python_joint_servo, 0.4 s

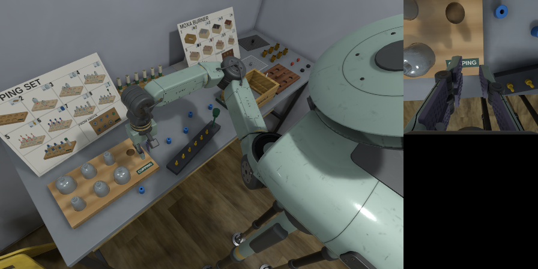R joints 32 104 -76 120 -71 95 -86, 572 205 932, 2 1 -100, -7 -100 -1, 23. Torso joints 618. Base. Camera 164 408 1610, 39 -48 -79, -68 -73 11
arm.servo_j([0.557, 1.823, -1.318, 2.089, -1.243, 1.651, -1.499])
arm.gripper.move(0.023)
torso.move(0.618)
base.move(0.000, 0.000, 0.000)

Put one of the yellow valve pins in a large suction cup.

arm.servo_j([0.795, 1.771, -1.247, 2.374, -1.204, 1.643, -1.450])
